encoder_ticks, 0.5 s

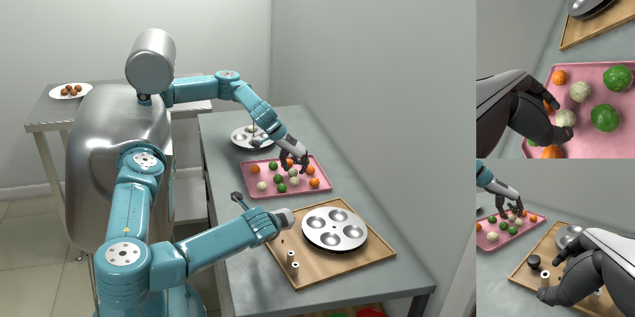R joints 84 99 -78 128 119 -38 11, 408 -277 80, -16 59 -79, 97 25 0, 26, tips 15 18 124, 15 76 126, 6 43 75. L joints 98 24 -89 104 51 -74 51, 567 32 33, 9 15 -98, -86 50 0, 21, tips 15 -22 124, 15 -71 125, 7 -44 74. Torso joints 195. Base. Camera 211 -1045 793, 13 83 -54, 99 -16 -2
3001,3173,1162,3507,3399,1611,2178,26,15,18,124,15,76,126,6,43,75,3168,2320,1041,3228,2625,1206,2628,21,15,-22,124,15,-71,125,7,-44,74,195,0,0,2048

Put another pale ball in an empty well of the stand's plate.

3001,3173,1162,3507,3399,1611,2178,26,16,18,124,15,75,125,6,43,75,3159,2323,1036,3228,2613,1213,2630,1,16,-31,124,16,-64,125,7,-44,71,195,0,0,2048
